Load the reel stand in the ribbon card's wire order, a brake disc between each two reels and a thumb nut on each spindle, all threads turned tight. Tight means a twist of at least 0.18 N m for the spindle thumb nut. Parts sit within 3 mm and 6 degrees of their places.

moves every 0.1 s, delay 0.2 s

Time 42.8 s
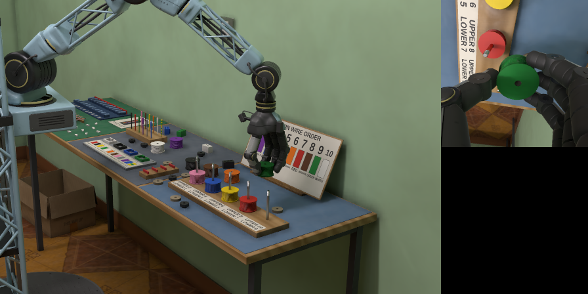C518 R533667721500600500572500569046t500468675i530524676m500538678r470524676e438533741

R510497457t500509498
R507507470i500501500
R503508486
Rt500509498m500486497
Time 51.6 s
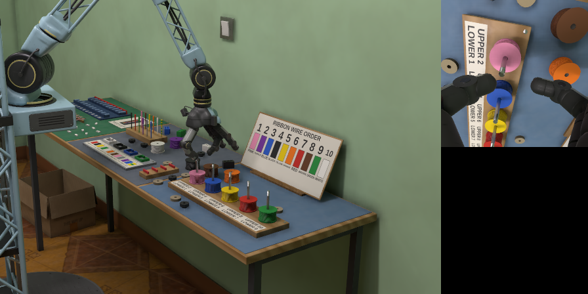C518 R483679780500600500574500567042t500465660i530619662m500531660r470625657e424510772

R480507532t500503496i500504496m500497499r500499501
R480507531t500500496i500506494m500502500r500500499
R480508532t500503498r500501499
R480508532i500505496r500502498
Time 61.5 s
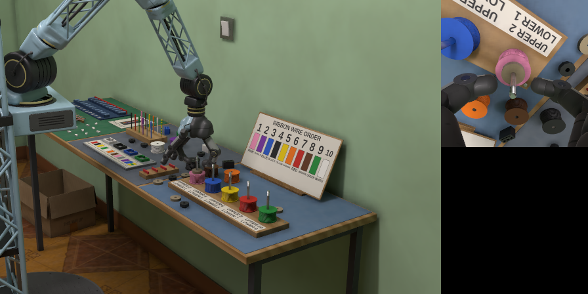C518 R478686778500600500411500546042t500466657i530612667m500531660r470610668e426517745

R497477501501543499500r500505496
R496478501501544499500i500502499
R495477500501545499500
R493478502501546499500
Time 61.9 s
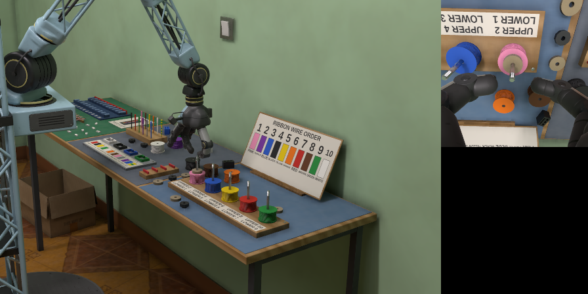C518 R478676778502600501451500587042t500466658i530623658m500531660r470623658e418509752

R491479502500547499500
R487484503500547499500
R484489504500547498500
R482497503499546499500
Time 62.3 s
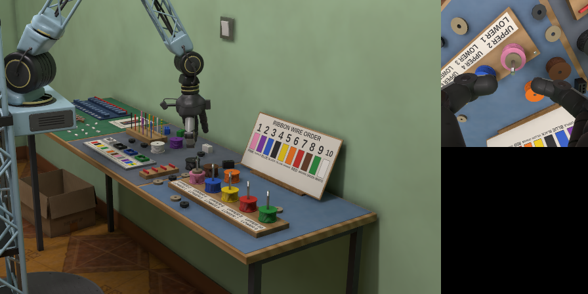C518 R475667778504600499517500598042t500466658i530625657m500531660r470625657e410500763

R482504503499545499500
R483511504499545500500
R484513504499546500500
R484515503498547500500
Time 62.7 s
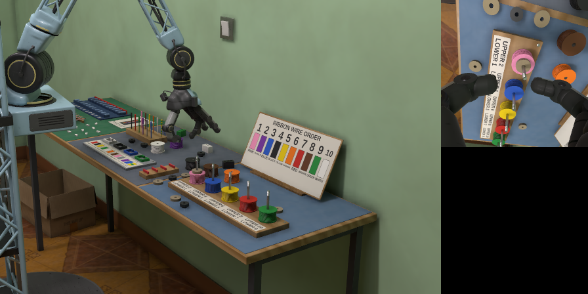C518 R469664779505600496570499571042t500466658i530625657m500531660r470625657e404496776

R485516503498548500500
R486518503498549500500
R486518503498549501500
R486518503498549501500
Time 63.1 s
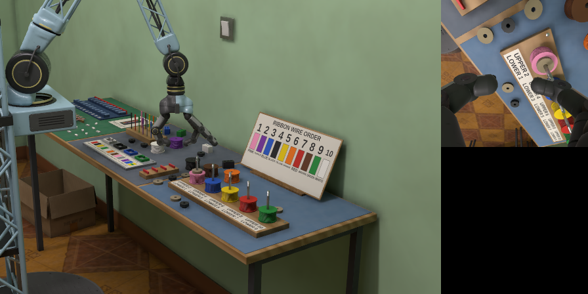C518 R461671781500600491600500502042t500466658i530625657m500531660r470625657e407499789

R486518502498548501500
R486519502499547501500
R487519502499546501500e516513507
R487518501500545502500e515513504
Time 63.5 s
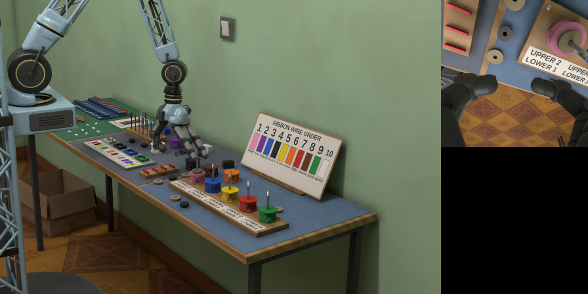C518 R455678782493599491576500435042t500466658i530625657m500531660r470625657e413504800

R487517501500543502500e515513502
R489516502500541501500
R490515501500540501500
R492514500500532501500
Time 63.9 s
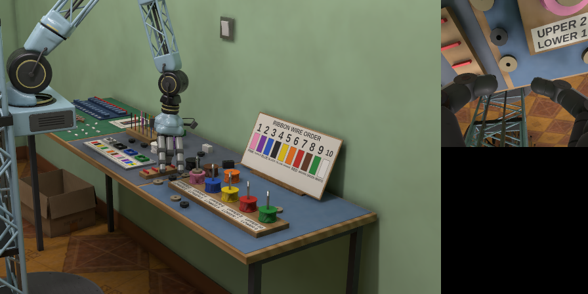C518 R449686783486599497520500402042t500466658i530625657m500531660r470625657e420510803

R493512500500520501500
R495510501501509500500
R496508501
R498506500
